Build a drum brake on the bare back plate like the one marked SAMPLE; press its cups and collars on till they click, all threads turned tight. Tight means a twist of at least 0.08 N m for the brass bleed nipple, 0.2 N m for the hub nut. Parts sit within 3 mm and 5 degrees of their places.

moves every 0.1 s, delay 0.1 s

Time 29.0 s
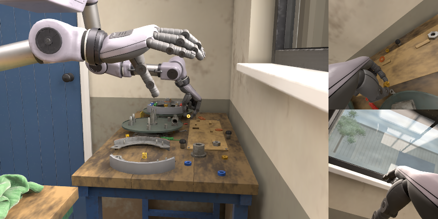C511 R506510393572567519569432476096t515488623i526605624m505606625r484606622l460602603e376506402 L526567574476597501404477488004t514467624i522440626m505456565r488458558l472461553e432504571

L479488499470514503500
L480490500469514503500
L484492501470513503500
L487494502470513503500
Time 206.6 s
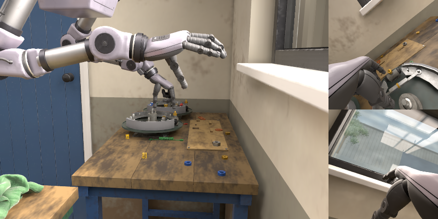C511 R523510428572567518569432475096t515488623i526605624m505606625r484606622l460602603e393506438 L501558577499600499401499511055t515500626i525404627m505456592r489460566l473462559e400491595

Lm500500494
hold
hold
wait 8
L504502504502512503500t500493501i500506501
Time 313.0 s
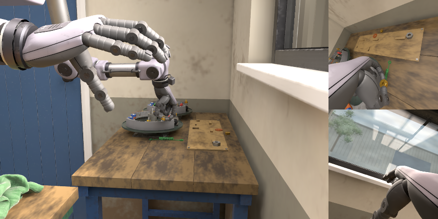C511 R490510357572567518569432475096t515488623i526605624m505606625r484606622l460602603e360506367 L494564537469594484445469423007t515469608i522441610m505455562r488457555l472460551e412509528

L449488537513472494500
L448488538513473491500
L447488538512475488500
L449492537510478487500
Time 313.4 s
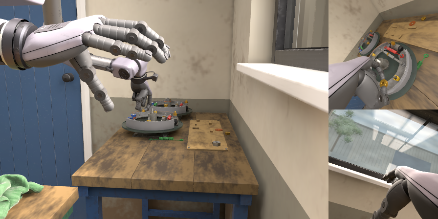C511 R490510357572567519569432475096t515488623i526605624m505606625r484606622l460602603e360506366 L473559553487599493476490404007t515469608i522441610m505455562r488457555l472460551e394489547

L453496533508480487500
L471499520505487491500
L489500507
L499501500
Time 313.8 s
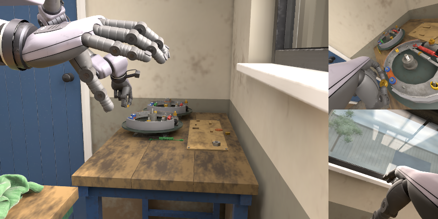C511 R490510357572567518569432475096t515488623i526605624m505606625r484606622l460602603e360506367 L461558562500600500493500400007t515469608i522441610m505455562r488457555l472460551e391470558

hold
hold
hold
B502503500
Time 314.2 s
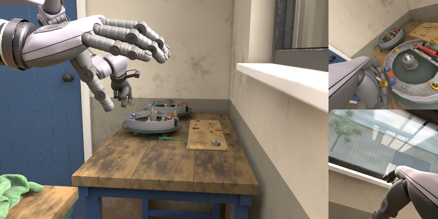C511 R490510357572567518569432475096t515488623i526605624m505606625r484606622l460602603e360506367 L461558562500600500494500400007t515469608i522441610m505455562r488457555l472460551e391470558

B508511500
B516524500
B523536501
B529545501
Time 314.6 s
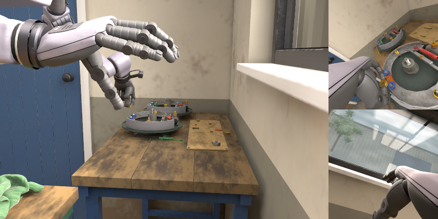C511 R496510364572567518569432476096t515488623i526605624m505606625r484606622l460602603e366506374 L467558569500600500494500400007t515469608i522441610m505455562r488457555l472460551e397470566

B533551501
B534552500
B532549500
B528542500
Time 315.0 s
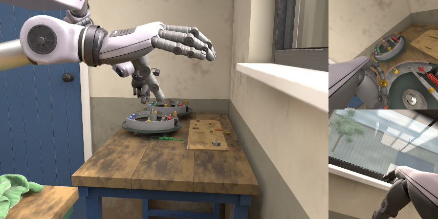C511 R513510384572567519569432475096t515488623i526605624m505606625r484606622l460602603e382506394 L483558589500600500494500400007t515469608i522441610m505455562r488457555l472460551e413470585

B523534501
B514522501
B506510500
hold
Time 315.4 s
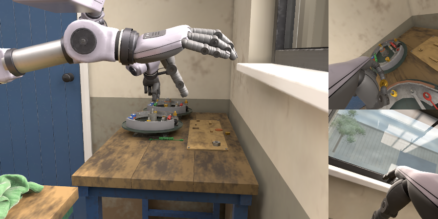C511 R521510394572567519569432476096t515488623i526605624m505606625r484606622l460602603e390506403 L491558599500600500494500400007t515469608i522441610m505455562r488457555l472460551e420470594

hold
hold
hold
hold
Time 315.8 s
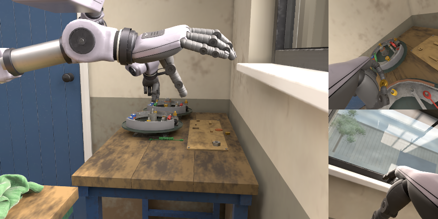C511 R520510393572567519569432476096t515488623i526605624m505606625r484606622l460602603e390506403 L490558598500600500494500400007t515469608i522441610m505455562r488457555l472460551e420470595

hold
L499511496
L499521492
L498520491
hold
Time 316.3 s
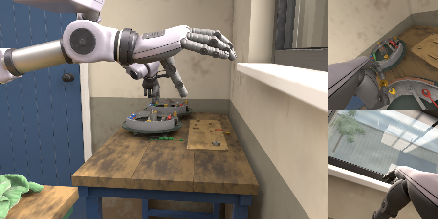C511 R520510393572567518569432476096t515488623i526605624m505606625r484606622l460602603e390506403 L490564596499600499494499400007t515469608i522441610m505455562r488457555l472460551e414482585

L501500502
hold
hold
L499502500t502494499i500507496l500499500
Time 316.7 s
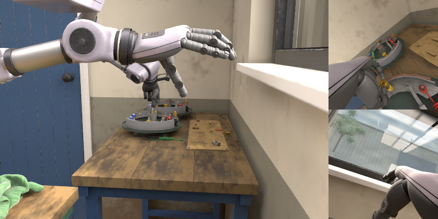C511 R520510393572567518569432476096t515488623i526605624m505606625r484606622l460602603e390506403 L490564596500600500494500400007t515469608i522441610m505455562r488457555l472460551e414483584

L499504501501500500500
L499505501
L499505501501500500500
L500505502
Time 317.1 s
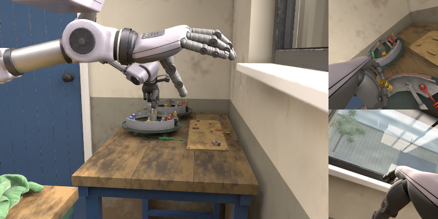C511 R520510393572567518569432476096t515488623i526605624m505606625r484606622l460602603e390506403 L490566596500600501494501400007t516470609i522441609m505455562r488457555l472459551e413485582

L500505501
L500505500
L499506500
L499498500
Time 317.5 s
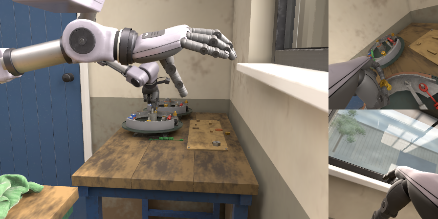C511 R520510393572567518569432476096t515488623i526605624m505606625r484606622l460602603e390506403 L490568597500600501494501400007t516470609i522441609m505455562r488457555l472459551e413487579

hold
hold
L500501500
hold
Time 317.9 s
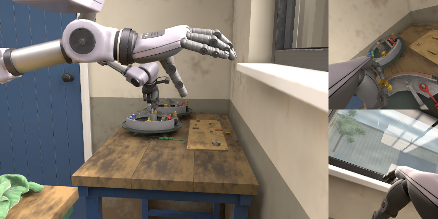C511 R520510393572567519569432476096t515488623i526605624m505606625r484606622l460602603e390506403 L490567597500600501494501400007t516470609i522441609m505455562r488457555l472459551e413486581

hold
L499499500
L499498500
L500498501501500499500
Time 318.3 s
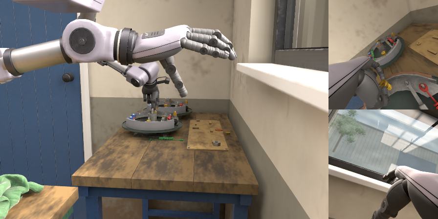C511 R520510393572567519569432476096t515488623i526605624m505606625r484606622l460602603e390506403 L489567597500600501494501400007t516470609i522441609m505455562r488457555l472459551e413485581

L500499502
hold
hold
hold
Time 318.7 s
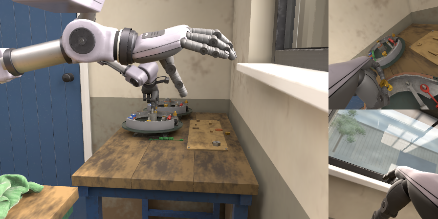C511 R520510393572567519569432476096t515488623i526605624m505606625r484606622l460602603e390506403 L489567597501600502494502400007t516470609i522441609m505455562r488457555l472459551e413485581

L500501501
L501503501500500501500
L501504501
L500499500500500500500
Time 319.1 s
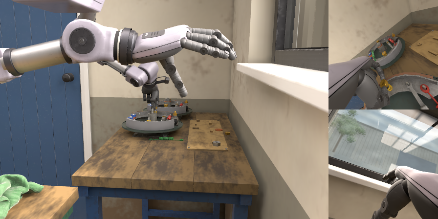C511 R520510393572567519569432476096t515488623i526605624m505606625r484606622l460602603e390506403 L490567597500600502494502400007t515470609i522441609m505455562r488457555l472459551e413486580

hold
hold
L500501500
hold
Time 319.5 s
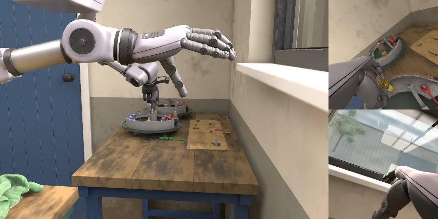C511 R520510393572567519569432476096t515488623i526605624m505606625r484606622l460602603e390506403 L489567597500600502494502400007t516470609i522441609m505455562r488457555l472459551e413485581

Lt501493497
L500500500
L500499501
L500498500
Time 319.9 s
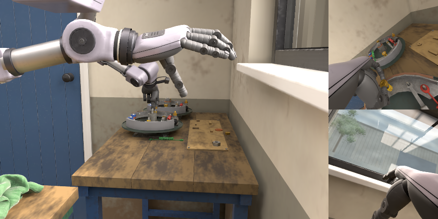C511 R520510393572567519569432476096t515488623i526605624m505606625r484606622l460602603e390506403 L489567597500600502494502400007t515470608i522441609m505455562r488457555l472459551e413485581

L501498499500500501500
L502499497
hold
hold
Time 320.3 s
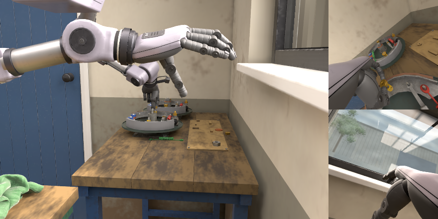C511 R520510393572567519569432476096t515488623i526605624m505606625r484606622l460602603e390506403 L490566597499600502494502400007t515470608i522441609m505455562r488457555l472459551e414486581

hold
hold
L500502500
L499504500
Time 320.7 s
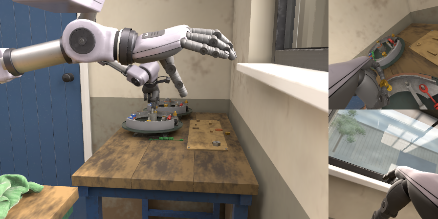C511 R520510393572567519569432476096t515488623i526605624m505606625r484606622l460602603e390506403 L490566597499600502494502400007t515470608i522441609m505455562r488457555l472459551e414486581

L499505500
L500505500
L500506500
L500506500
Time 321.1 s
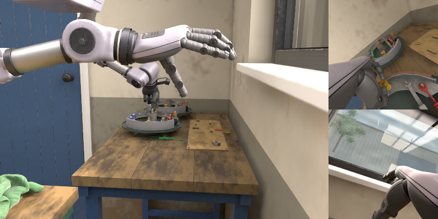C511 R520510393572567518569432476096t515488623i526605624m505606625r484606622l460602603e390506403 L490569597499600502494502400007t515470608i522441609m505455562r488457555l472459551e413488578

L500503500500500499500
hold
L500500500500500500500
hold
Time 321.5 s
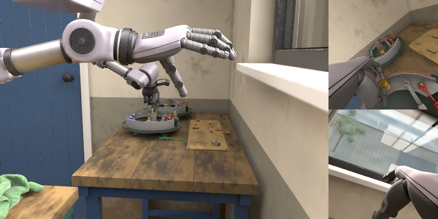C511 R520510393572567519569432476096t515488623i526605624m505606625r484606622l460602603e390506403 L490569597500600502494502400007t515470608i522441609m505455562r488457555l472459551e413489578

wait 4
Lt501496499i500503499
Lt500499500i500501500
Lt500501500i500499500
hold
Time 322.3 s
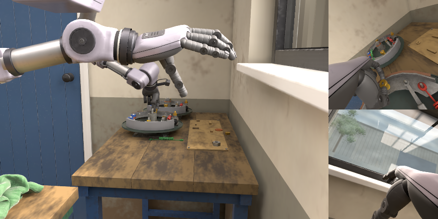C511 R520510393572567519569432476096t515488623i526605624m505606625r484606622l460602603e390506403 L490569597500600502494502400009t515471608i522440609m505455562r488457555l472459551e413489578

Lt500501500i500499500
Lt500501500i500499500
Lt500502500i500498500
hold
L500498500t501500500i500498500m500501503r500501503l500501502
L500492499499500500500t500498500i500498500m500501506r500502506l500501504
L500489499498500500500t500498500m500500506r500502507l500501504
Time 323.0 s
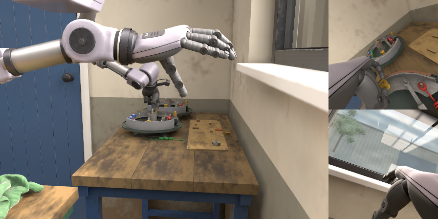C511 R520510393572567519569432476096t515488623i526605624m505606625r484606622l460602603e390506403 L490569597500600502494502400012t515473608i522437609m505456564r488458557l472460552e413487579

Lm500500506r500501506l500501505
L500498499499500500500m500500505r500500504
Lm500501504r500500503l500501503
Ll500501502
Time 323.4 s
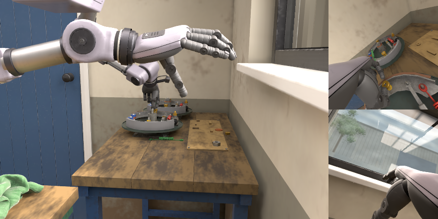C511 R520510393572567519569432476096t515488623i526605624m505606625r484606622l460602603e390506403 L490566596500600500494500400011t515472608i522436609m505456572r489460565l473461558e414485582

Lt500497500i500502500m500500502
Lt500495500i499505500m500500501
hold
Lt500497500i499504500
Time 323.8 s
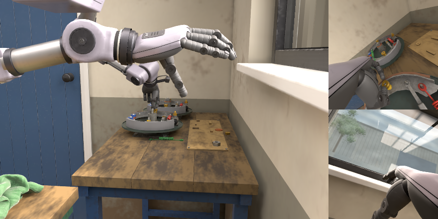C511 R520510393572567519569432476096t515488623i526605624m505606625r484606622l460602603e390506403 L490566596500600500494500400005t515468608i522439609m505456574r489460566l473462559e414485582

Lt500498500
Lt500500499i500502499
L500501500t501493496i499509496m500500498r500500498l500500499
L500502500t500499500i500500501m500499500r500500501l500500501
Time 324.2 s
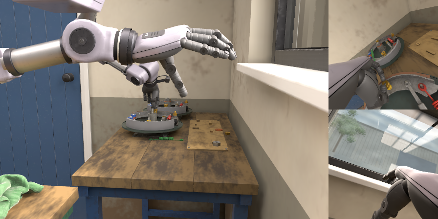C511 R520510393572567519569432476096t515488623i526605624m505606625r484606622l460602603e390506403 L490566596500600500494500400000t516465607i522445608m505457574r489460565l473462559e414485582

L500502500i500497502m500500501r500500501l500500501
L500502500m500500501
L500502500
hold
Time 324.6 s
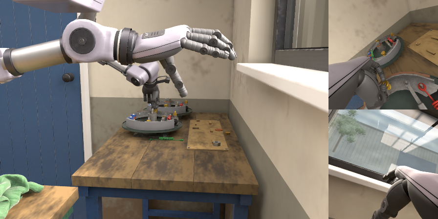C511 R520510393572567519569432476096t515488623i526605624m505606625r484606622l460602603e390506403 L490567596500600500494500400000t515464608i522443609m505456574r489460566l473462560e413486581

Lt500501501
Li500498501
hold
L499502500
L498505499i500498501
L497508498t500502502
L495512497
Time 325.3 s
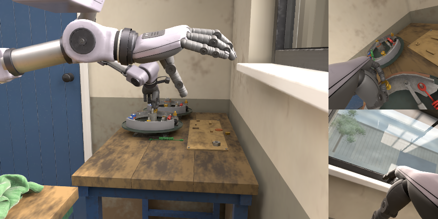C511 R520510394572567519569432476096t515488623i526605624m505606625r484606622l460602603e390506403 L490567596500600500493500400000t516464607i522443608m505456574r489460566l473462560e413486580

L493514497i500498502
L493516496t500500501i500501501l500500499
L492516496t501493499i499507498m500500497r500500497l500500498
Lt502485494i499515493l500500497
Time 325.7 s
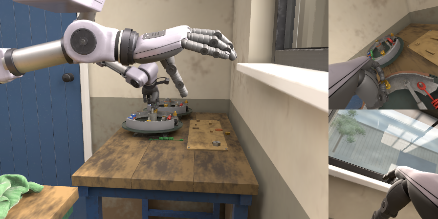C511 R520510394572567519569432475096t515488623i526605624m505606625r484606622l460602603e390506403 L490568596501600501493501400000t516464605i522442606m505456573r489460565l473462559e412488578

L493514497t504477489i498522487m500500497r500500497
Lt503479490m500500497r500500497l500500498
Lt503483493i499513494m500500497r500500497l500500498
Lt502488497i499510497m500500497r500500497l500500498
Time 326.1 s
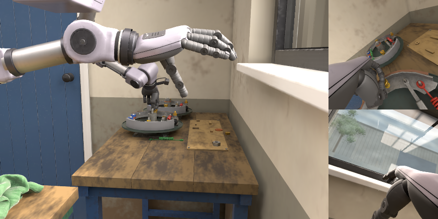C511 R520510394572567519569432475096t515488623i526605624m505606625r484606622l460602603e390506403 L490568595501600501493501400000t516458602i522448603m505456569r489460561l473462556e412488578

Lt501492500i499507500m500500497r500499497l500500498
L499502498500500500500t501493499i499506500
L499503499499500501500t500501503i500499503m500500502r500500502l500500501
L502501500499499501500t500513505i501488504m500500506r500501506l500500504
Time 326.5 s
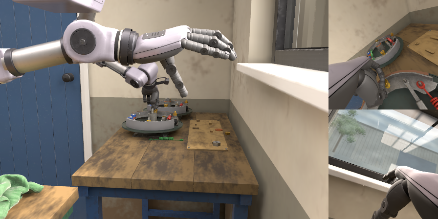C511 R520510394572567519569432476096t515488623i526605624m505606625r484606622l460602603e390506403 L490568595501600501493501400000t516458604i521448605m505456567r488459558l473462554e412488578

L508493498498499500500t500517505i502483505m500500507r500501506l500500505
L521487492498499497500t499518505i501483505r500500505
L540490486498500495500t500510501i501492502
L556497480498500495500t500503500i500499500r500500501
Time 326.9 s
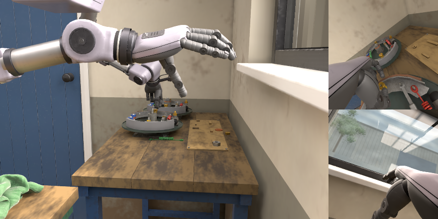C511 R520510394572567519569432476096t515488623i526605624m505606625r484606622l460602603e390506403 L496564594504600499494499400017t515476609i523430610m505456574r489460566l473462559e415487580

L562502477498500495500
L563504478499500496500t500499500
L562507479499500496500
L564508477499500495500
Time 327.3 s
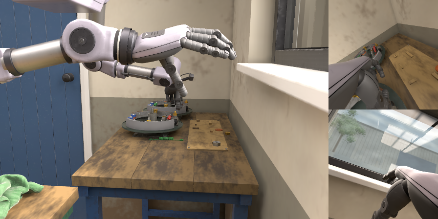C511 R520510393572567518569432476096t515488623i526605624m505606625r484606622l460602603e390506404 L524566584510599496494496400018t516476609i523431610m505456574r489460566l473462559e436510560

L564508477499500495500
L562509478499500496500
L562511478499500495500
L559513479499500494500
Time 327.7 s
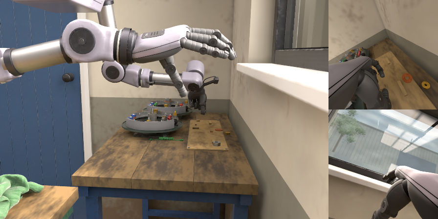C511 R520510393572567518569432476096t515488623i526605624m505606625r484606622l460602603e390506404 L551570574516598494493495400018t516476609i523431610m505456574r489460566l473462559e460517543

L552516482498500494500
L540515487498500494500
L521509493
hold
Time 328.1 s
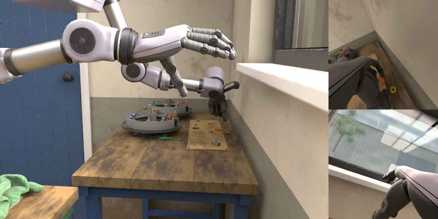C511 R520510393572567518569432476096t515488623i526605624m505606625r484606622l460602603e390506403 L568575568523597491493493401018t516476609i523431610m505456574r489460566l473462559e475515535

hold
hold
hold
L502521501501499499500
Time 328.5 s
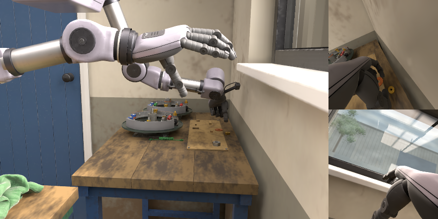C511 R520510393572567519569432476096t515488623i526605624m505606625r484606622l460602603e390506403 L568575568523597492493493401018t516476609i523431610m505456574r489460566l473462559e474515535

L505540501501499498500
L505539499
L504525499
L502512500
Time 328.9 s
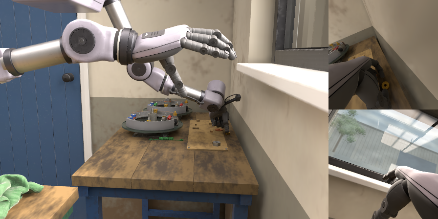C511 R520510393572567518569432476096t515488623i526605624m505606625r484606622l460602603e390506403 L570588568525597493493494400018t516476609i523431610m505456574r489460566l473462559e479514532

hold
L499501500
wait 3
Lt500498499i500503500
Lt500496499i500505500
Lt500496500
